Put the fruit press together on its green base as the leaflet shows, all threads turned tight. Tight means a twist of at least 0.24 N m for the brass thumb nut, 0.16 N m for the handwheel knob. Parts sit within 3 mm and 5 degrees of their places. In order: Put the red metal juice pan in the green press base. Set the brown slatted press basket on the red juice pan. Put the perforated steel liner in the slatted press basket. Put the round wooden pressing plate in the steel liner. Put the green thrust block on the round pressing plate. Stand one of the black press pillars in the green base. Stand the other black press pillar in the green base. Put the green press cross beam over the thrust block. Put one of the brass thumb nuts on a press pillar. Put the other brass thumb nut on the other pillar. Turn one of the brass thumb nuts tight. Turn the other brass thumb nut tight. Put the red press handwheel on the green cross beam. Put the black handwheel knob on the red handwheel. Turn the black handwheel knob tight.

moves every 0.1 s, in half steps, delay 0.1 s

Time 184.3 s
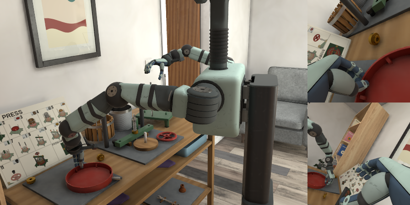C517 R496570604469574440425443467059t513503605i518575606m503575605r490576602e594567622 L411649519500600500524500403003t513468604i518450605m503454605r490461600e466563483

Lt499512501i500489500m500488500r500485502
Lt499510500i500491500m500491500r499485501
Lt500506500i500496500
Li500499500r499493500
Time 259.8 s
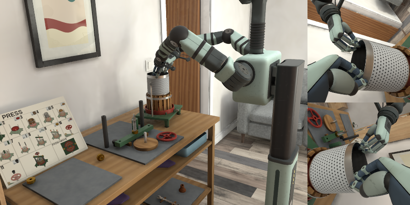C517 R512584687458590510443482420000t513536603i518544605m503545605r490546601e614535687 L500584657465590526482521404000t513465603i518456605m504455605r490459599e527521557

R502506498 L500506498
L502500498
hold
hold
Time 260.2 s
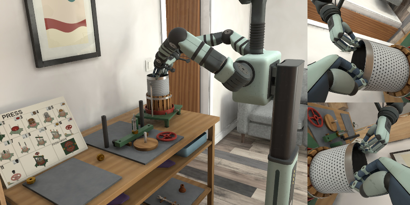C517 R512586687458590510443482420000t513536603i518544605m503545605r490546601e614536688 L500585657465590526482521404000t513465603i518456605m504455605r490459599e526523557

R505520497 L505522497
R505546497 L505548495
R504566499 L505564497
R504572499 L503570496
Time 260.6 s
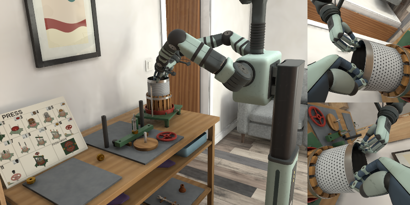C517 R512592686458590510443482420000t513536603i518544605m503545605r490546601e613537688 L500592657465590526482521404000t513465603i518456605m504455605r490459599e525525557

R504572499e490544512 L503574496
R504566499 L505568495500498500500
R504552499 L505552495
R504534499 L503534496
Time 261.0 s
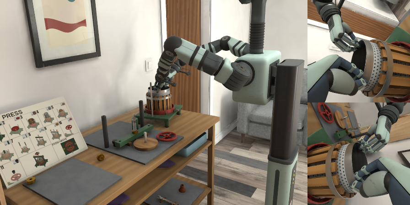C517 R512608687458590509443482420000t513536603i518544605m503545605r490546601e612545691 L500607657465590526483521404000t513465603i518456605m504455605r490459599e521532561

R504512499 L501516496
hold
R502498498
Lt505470482m500515491
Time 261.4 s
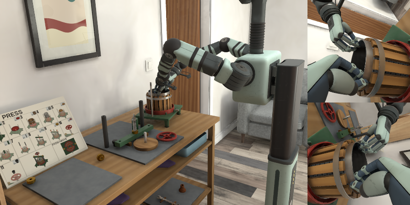C517 R512611686458590509443482420000t513536603i518544605m504545605r490546601e611548691 L500611657465590526483521404000t513465603i518456605m504455605r490459599e520534562

R502500498t504525487i498483491m501489494r500499500 Lt504476487i499517491m500511493
Rt501509497i499494498m500496498r500499500 Lt501491497i500506498m500504498
Rt500499500i500501500m499500500r500501500 Lt500501500i501500500m500499500
Rm498501500 Li500499500r500499500
Rt500499500r500502500 Lt500501500r500498500
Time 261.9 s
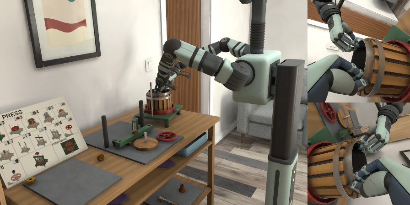C517 R512611686458590510443482420000t513535604i518545606m505546606r490546601e611548691 L500611657465590526483521404000t513465604i518455606m505454606r490459599e520534562

Ri500500499m500500499r500502500 Li499500500m500500499
Rt501497500i500502499m500502499r500504500 Lt500503500i500498499m500498499r500496500
Rt501492500i500507499m500507499r500507500 Lt500509500i500493499m500494499r499492501
Rt501486500i500511499m500511499r500510501 Lt500515501i500488499m499490500r500488502
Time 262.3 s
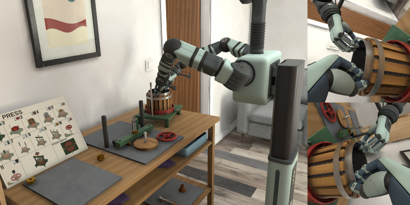C517 R512611687458590510443482420002t512534603i518548605m504549605r490549601e611548691 L500611657465590526483521404002t513467603i517452605m504451605r490456599e520534562

Rt501483501i500509500m500509500r500509501 Lt500517501i500490500r500489502
Rt501483501i500505501m500504500r500505501 Lt501516501i500495500r500492502
Rt500490501r500501500 Lt500507501m500499500
Rt499500501 Lt500498501
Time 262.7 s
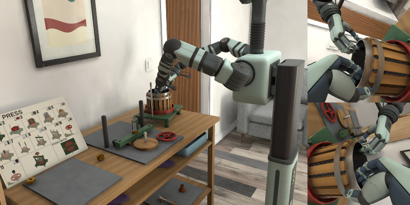C517 R512612687458590510443482420028t513517604i518558605m504558605r490559602e611548691 L500611657465590526483521404029t513484604i517442605m503442605r489444602e520535562

Rt499505501 Lr500499500
Lt500495500
Rt500503500
hold
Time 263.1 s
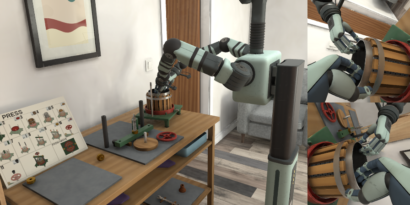C517 R512611687458590510443482420025t512520605i518558605m504558605r490558602e611548691 L500611657465590526483521404025t513479605i517442605m504442605r489442602e520535562

hold
R502498498
hold
R504496499
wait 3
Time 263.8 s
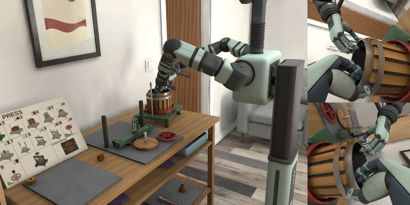C517 R512611687458590510443482420024t513521605i518558605m504558605r490558602e611548691 L500611657465590526483521404024t513479605i517442605m504442605r489442602e520534562

R512472500498502500500t500496500i499503500m500504501r500504500 L503478486t500502500i500498501m500498500r500498500e499496485
R526448503492504499500t500493500i499507500m500507501r500507500 L504460470498498498500
R554442506484508499500t500490500i500510500m500510500r500510500 L507464440497496493500i500499500
R580450509476514499500t500489500i500511500m500511500r500511500 L510484414496494491500
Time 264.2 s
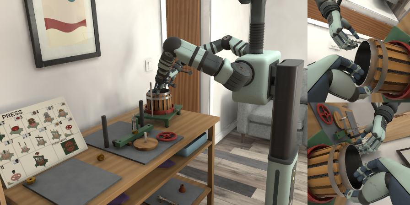C517 R516604688459591507441479422034t512516605i517563605m504563606r490563602e615545692 L500606653466591525484520403028t513480605i517440606m504441605r489441602e521532558

R589454513472516499500t500488500i500511500m500511500r500511500 L512496405494492491500
R591456515470514496500 L510498402494492489500
R588458517470514496500 L508498402494492489500
R586460516470514496500 L506498401494494489500
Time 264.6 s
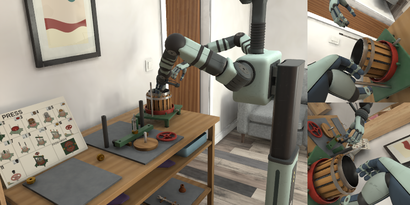C517 R533596690460591494434467433057t512505605i517574606m504574606r490575602e635542698 L503605635471594520490518402028t513481605i517441605m504440605r489440602e521528541

R579462513474512497500 L506498401494494489500e514508413
R565468510478510498500 L508498402492492490500e519512412
R538482503486506499500 L509498412494492491500e520514424
L506500428495494493500e520514439
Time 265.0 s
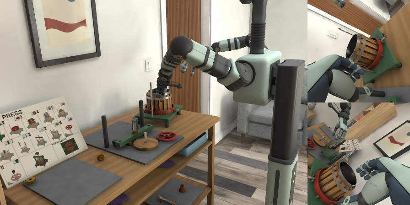C517 R550588693460589480427456448060t512503605i517575605m504575606r490576602e654544700 L505605611478597514498514401028t513481605i517441605m504440605r489440602e525529521

L502500460497498495500
hold
hold
hold
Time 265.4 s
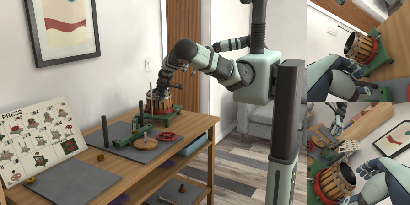C517 R550588693460589479427455449060t512503605i517575605m504575606r490576602e655545700 L505605604481597513499513401028t513481605i517441605m504440605r489440602e528532512

hold
L503498496
R503496496
hold
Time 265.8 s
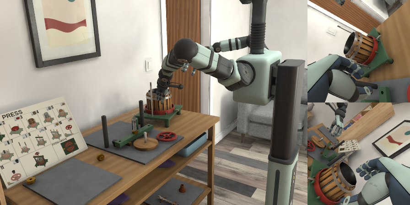C517 R551588693460589479427455449060t512503605i517575605m504575606r490576602e655545700 L505605604481597512499512401028t513481605i517441605m504440605r489440602e528531512

hold
hold
Lt500501500i500498501
Lt500507501i501491502m500495501r500504498
Lt500517501i501482501m500485501r501518487
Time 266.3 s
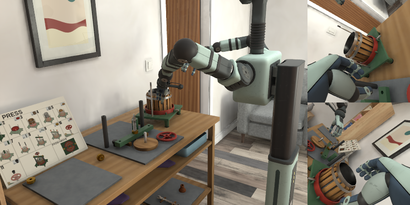C517 R551587693460589479427455449060t512503605i517575605m504575606r490576602e655544700 L505605604481597512499512401029t513481605i518439606m504440605r489440602e528531512

Lt500525500i502476499m501476501r502526469
Lt500523498m502476499r502520462
Li501488497r501507469
hold
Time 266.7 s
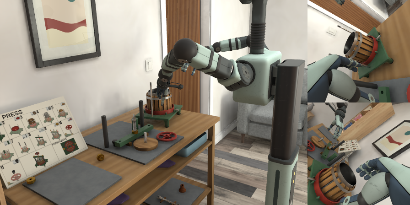C517 R551587693460589479427455449060t512503605i517575605m504575606r490576602e655544700 L505605604481597512499512401080t512507604i519414605m505415606r491467567e528531512

Lr500500493
Lr500500497
R520490502494502499500 L494508487498498498500t500493501i500502500m500503500r500500499
R551476508484508499500 L478522467497496495500t500489501i500505500m500507500
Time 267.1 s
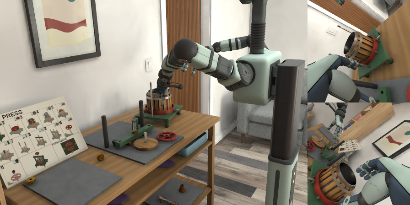C517 R551587693460589478427455449060t512503605i517575605m504575606r490576602e655544700 L505605604481598512499512401081t512510603i519414605m506411605r491466556e528531512

R579462513476512499500 L465534449495494493500t500487501i501508500m500510500
R595454514470514498500 L461542438494492491500t500488500i501506499m500510500
R601454515466514498500 L456546433492492488500t500489500m500510500
R601454517466514498500 L452548430492492488500t500489500i500504499m500511500
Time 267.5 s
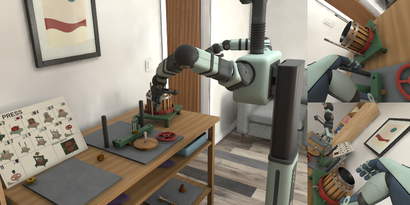C517 R568579696458584466422447465060t512503605i517575605m504575606r490576602e671550698 L497613593487599508505509400059t513495604i520425606m505422605r491466556e528536508

R594456518468514498500 L452550432492492488500t500488500i500507499m500511500
R584460516472512497500 L453548434494490489500t500495500i500509500m500511500
R561472510480508498500 L455546437494492489500t500497500i500510500m500505500
R530486504490504498500 L460540444494494491500t500497500i500505500m500505500e490522500
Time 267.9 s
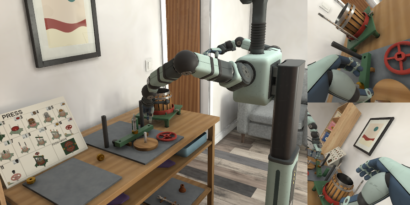C517 R587570699455575452419443486060t512503605i517575605m504575606r490576602e686564693 L487624579496600503512503401038t513484604i520433605m505435606r491466556e527542505

L473528460495496493500i500505500m500504500e491516502
L488512479t500501500i500501500m500501500
Lt501491498i499507499m500505498r500500499
Lt500499500i500502500m500501500r501500500
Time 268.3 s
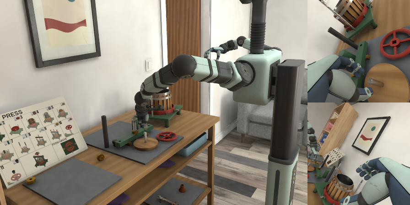C517 R589569700455574450419443488060t512503605i517575605m504575606r490576602e688567692 L482629572501600500514500401031t513482605i520438605m505439605r491466556e526545505

Lt500494499i500503499m500504499r500500499
Lt500503501i500499501m500499501r500500501
Li500499500
R498500498 L502500500
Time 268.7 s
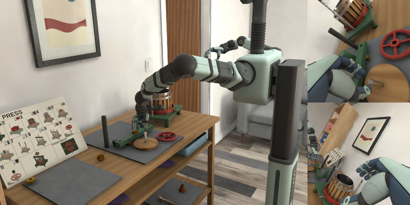C517 R589569700455574450419443488060t512503605i517575605m504575606r490576602e688567692 L482629572500600500514500401026t513479604i520441605m505441605r492466556e526545505

Lt500501500
Lr500500499
hold
R502498498
L502500498
L501516504
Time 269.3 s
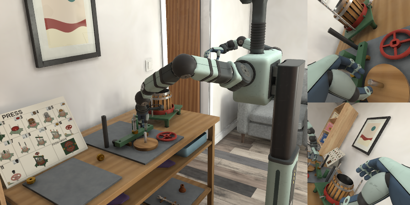C517 R589570700455574450419443488060t512503605i517575605m504575606r490576602e688566692 L482629572500600500514500401028t513481604i520440605m505440605r492466555e526545505

L502536509
L501544504
L502542500
L502524498
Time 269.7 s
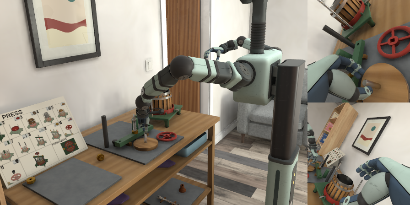C517 R589570700455574450419443488060t512503605i517575605m504575606r490576602e688566692 L482634574501600500514500401028t513481604i520440605m505440605r492466555e523547508

L503508496
hold
Lt500498500i500501500m500502500
Lt500495500i500504500m500505500
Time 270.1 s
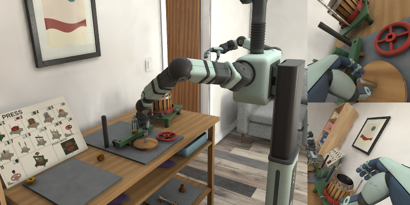C517 R589570700455574450419443488060t512503605i517575605m504575606r490576602e688566692 L482639574500600500514500401028t513481604i520440605m505440605r492466555e522548508

Lm500506500
Lt500496500i500504500m500506500
Lt500496500i500504500m500506500
Lt500496500i500504500m500506500
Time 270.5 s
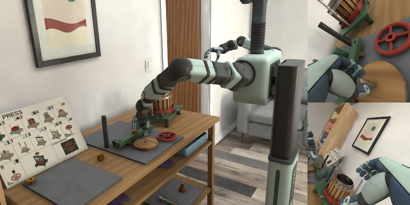C517 R589570700455574450419443488060t512503605i517575605m504575606r490576602e688566692 L482639574500600500514500401019t513476604i520444605m505446606r492466555e522548508

Lt499496500i500504500m500506500
Lt499496500i500504500m500501499
Lt500501500i500504500
R502498498 Li500505500
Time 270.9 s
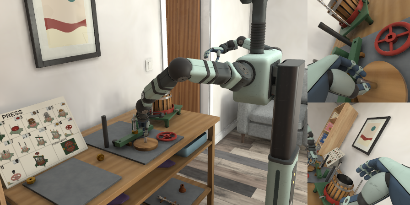C517 R589570700455574450419443488060t512503605i517575605m504575606r490576602e688566692 L482638574500600500514500401011t513473605i520449605m506450606r492466555e522548508

Li500505500
Li500505500
Li500505500
Lt500495499i500501499m500502499
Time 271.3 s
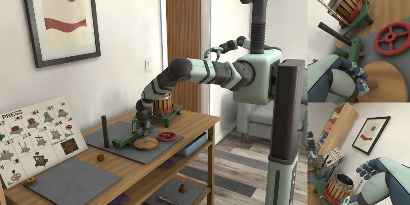C517 R589569700455574450419443488060t512503605i517575605m504575606r490576602e688566692 L482639574500600500514500401010t513474605i520454605m506450605r492466555e522548508

Lt500491498i499502499m500504499r500500498
Lt500493498i499500499m500503499
Lt500493498i499502499m499503499r500500497
Lm499504498
Li500503499m500505498r500500498
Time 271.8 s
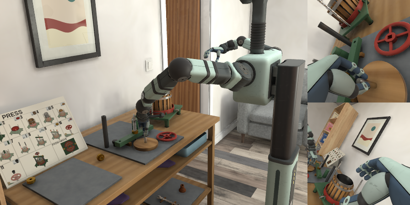C517 R589569700455574450419443488060t512503605i517575605m504575606r490576602e688566692 L482639574500600500514500401006t513472604i519456605m505450605r492466553e522548508

Lt501493498m500505498r500500498
hold
R499498494 L502492498500498500500r500500498
R474490477500498500500 L506462499500496500500
R447480457500494500500 L513428498500494500500
R432474442500494500500 L523404496500488502500t500493498m500506498r500499498
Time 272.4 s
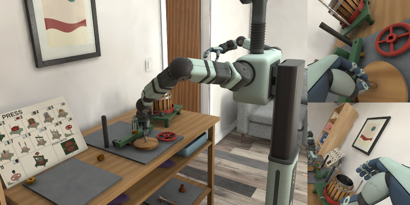C517 R586569698456574450419443487060t512503605i517575605m504575606r490576602e687565693 L483636574501600500515500401005t513471604i520457605m505450605r492466549e523547507

R424472437500494502500e456448518 L532398494500482500500t500492497i499502499
R434474443500494502500 L534408494500482500500t500490497m500507497e540486459
R444480453500494502500 L529424499500484500500i499503499r500499499e526520462
R449480460500496502500 L525432499500486500500e511558465
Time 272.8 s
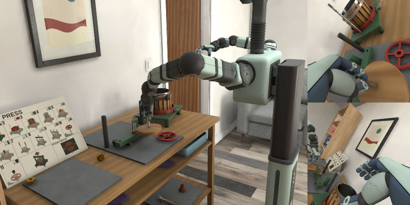C517 R571564686459575448419443483060t512503605i517575605m504575606r490576602e678554696 L489616573500600500526500403005t513471604i520457604m506450606r492465548e532542498

R438478454500496500500 L529418497500484500500r500499499e505560472
R425474443500494500500 L536404493500482500500e505534485
R428474441500494500500 L538394493500480500500e505498495
R438478450500494502500 L540394495500480500500e503474505
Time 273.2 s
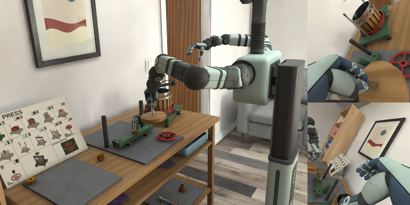C517 R559560677461575447420443480060t512503605i517575605m504575606r490576602e666545698 L494602573500600500536500407005t513471604i520457605m506450605r492464547e535553491

R462484466 L539398497500480500500e502462511
R488492488 L535410498500482500500e499462514
L526442501
L514476503
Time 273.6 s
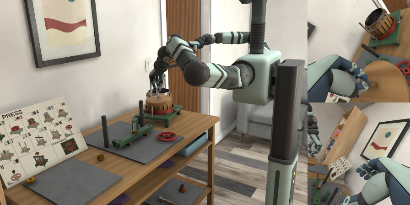C517 R547556668462574445421443477060t512503605i517575605m504575606r490576602e657540698 L502579571500600501551501414005t513471604i520457605m506450605r492464546e535548492

hold
Lt499490497i500502499m499508496
hold
L502498498500498500500
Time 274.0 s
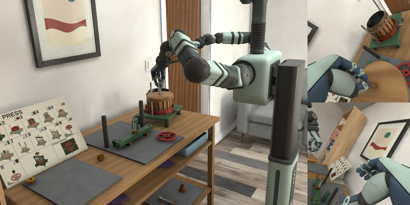C517 R548556668462574445421443477060t512503605i517575605m504575606r490576602e657540698 L504576571500600500552501414005t513471604i520457605m506450605r492464546e535547492

hold
R506498501
R506498501 Li499500500
hold
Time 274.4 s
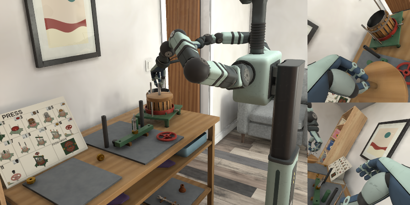C517 R548556668462574445421443477060t512503605i517575605m504575606r490576602e657540698 L503576571500600500553500415004t513471604i520458604m505451605r492464546e535546492

hold
hold
B501495492
B502484477
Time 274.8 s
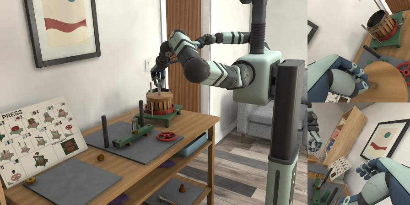C517 R548556668462574445421443477060t512503605i517575605m504575606r490576602e657540698 L503577571500600500552500415005t513471604i519457605m505451605r492464546e535546492

B503472459
B504462446
Lt498491497 B505457439
B505457439
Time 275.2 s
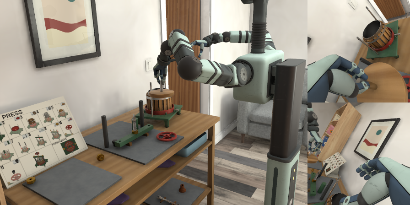C517 R563556685456575450419443486060t512503605i517575605m504575606r490576602e676541704 L508577593500600501543501410005t513471604i519457605m505451605r492464546e532546513

B505462445
B504472459
B502485477
hold
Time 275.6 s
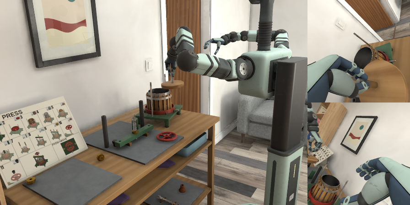C517 R590556709449574456418442498060t512503605i517575605m504575606r490576602e704540709 L522576627500600500529500404005t513471604i519457605m505450605r492464546e532547543

hold
Lm499509495
hold
hold
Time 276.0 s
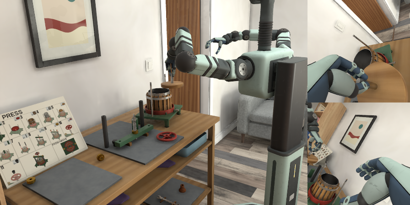C517 R592555709448575458418443500060t512503605i517575605m504575606r490576602e706540709 L522577628501600501527501404005t513471604i519457605m505450605r492464546e532547545

hold
hold
hold
hold
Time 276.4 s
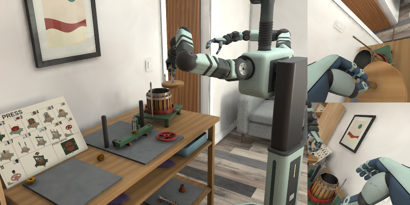C517 R593556711448574458418443500060t512503605i517575605m504575606r490576602e706540709 L523576630500600500527500404004t513471604i519457605m504451605r492464546e532546545

hold
R470490486500498500500 L489508528500492500500
R438480474500496500500 L476518563500484500500e487466546
R413476467500494500500 L462526582500480500500
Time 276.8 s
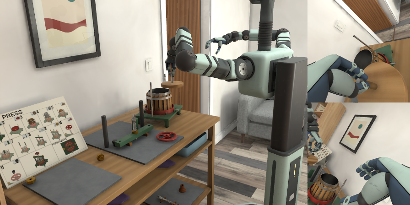C517 R590555709448574457418443499060t512503605i517575605m504575606r490576602e703539710 L522577631500600500529500404004t513471604i519457605m504451605r492464546e532545546

R403474465500492500500 L457528588500478500500
R402470461500492502500 L459528588502478500500
R406470458500494502500 L461526588502478502500t497491497
R409470456502494500500 L463524589502476502500
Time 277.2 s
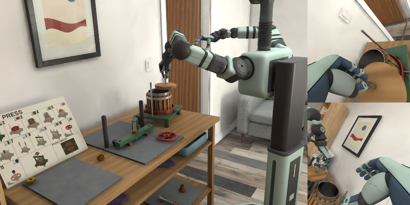C517 R569550702451574454418443495060t512503605i517575605m504575606r490576602e684533711 L513583650501600500543499410004t513471604i519457605m504451605r492464546e529535562

R408468458502492500500 L463524589502476502500
R417474466500494502500 L467524579502480500500
R428478470500496502500 L471520568502482500500
R461488480 L484510540
